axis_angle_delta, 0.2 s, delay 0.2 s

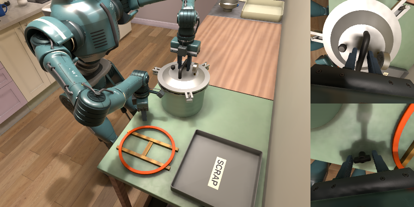R 307 -82 781, 1 -1 -100, 49 -87 1, 50. L 436 77 975, -1 0 -100, 100 1 -1, 27. Base. Camera 671 -633 1486, -34 63 -70, 90 44 -5

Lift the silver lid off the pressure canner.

right position: 0.0 0.0 0.0; rotation: -0.50 0.80 -0.35 0.1
left position: 0.0 0.0 0.3; rotation: -0.67 -0.71 0.21 0.1; gripper: 0.0
base: 0.0 0.0 0.0
